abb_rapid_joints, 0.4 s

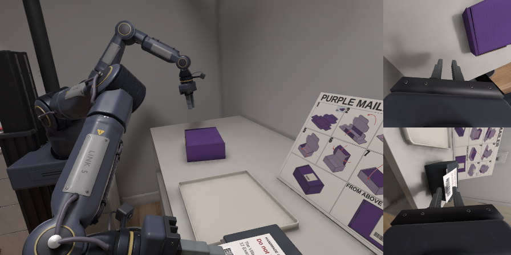R joints 45 65 -63 70 -56 -93 -38, 413 -694 82, 93 4 -37, 37 1 93, 26. L joints -8 36 -4 88 -21 54 -17, 538 189 165, 9 -2 -100, -54 -84 -3, 22. Torso joints 510. Base. Camera 355 -976 387, 14 95 -28, 98 -17 -8
T_ROB_R: MoveAbsJ [44.6,65.3,-62.9,70.0,-56.0,-92.6,-37.6], vmax, fine, tool0;
T_ROB_R: g_MoveTo 25.8;
T_ROB_L: MoveAbsJ [-8.4,36.2,-4.4,87.8,-20.9,54.2,-16.9], vmax, fine, tool0;
T_ROB_L: g_MoveTo 22.2;
Set_torso [510.0];
Set_base [0.0,0.0,0.0];

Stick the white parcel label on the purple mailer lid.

T_ROB_R: MoveAbsJ [44.1,65.7,-62.7,69.4,-55.7,-91.4,-37.7], vmax, fine, tool0;
T_ROB_R: g_MoveTo 0.0;
T_ROB_L: MoveAbsJ [-8.4,36.1,-4.4,88.0,-20.9,54.2,-16.9], vmax, fine, tool0;
Set_base [0.0,0.1,0.0];
